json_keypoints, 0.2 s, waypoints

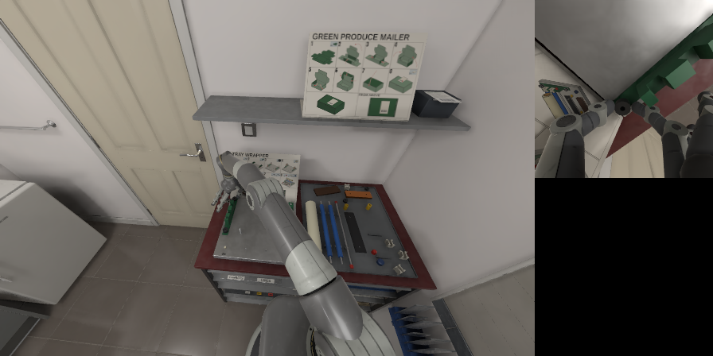R 685 431 66, 0 0 -100, -70 72 0, 27, tips 0 -27 176, 30 119 161, 0 23 177, -30 119 162. Base. Camera 22 165 891, 72 7 -69, 10 -99 0
{"arm": {"points": [685.7, 431.3, 186.3, 702.0, 414.3, 66.3, 668.9, 448.3, 66.4], "thumb": [0.0, -27.5, 175.8], "index": [30.3, 119.4, 161.2], "middle": [0.0, 23.2, 177.4], "ring": [-30.3, 119.4, 161.7]}, "base": [0.0, 0.0, 0.000]}

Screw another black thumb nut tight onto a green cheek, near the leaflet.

{"arm": {"points": [685.6, 431.9, 186.0, 697.1, 419.8, 65.9, 673.8, 444.0, 66.0], "thumb": [0.0, -20.6, 173.7], "index": [30.3, 118.6, 161.4], "middle": [0.0, 12.3, 173.9], "ring": [-30.3, 120.4, 160.1]}}
